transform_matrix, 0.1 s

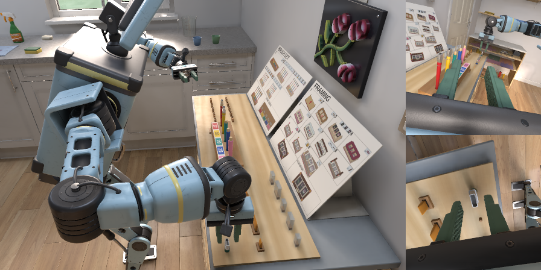R 409 -503 915, -1 1 -100, -100 1 1, 33. L 356 195 1066, 25 -97 4, -97 -25 0, 36. Base. Camera 318 -989 1559, 6 83 -55, 100 -9 -2
right matrix: -0.012 -1.000 -0.006 0.409 -1.000 0.012 0.007 -0.503 -0.007 0.006 -1.000 0.915; gripper: 0.033
left matrix: -0.004 -0.969 0.247 0.356 0.036 -0.247 -0.968 0.195 0.999 0.005 0.036 1.066; gripper: 0.036
base: 0.000 0.000 0.000

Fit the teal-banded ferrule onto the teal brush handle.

right matrix: -0.011 -1.000 -0.005 0.409 -1.000 0.011 0.007 -0.503 -0.007 0.005 -1.000 0.908
